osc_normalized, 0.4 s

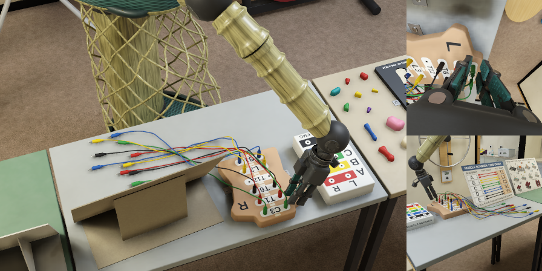R 823 -510 79, -23 -27 -93, 63 -77 7, 20. Camera 1133 -1498 1464, -35 57 -74, 86 50 -2

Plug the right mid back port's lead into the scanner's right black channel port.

[-0.407, -0.019, 0.374, 0.096, -0.081, 0.265, 0.64]
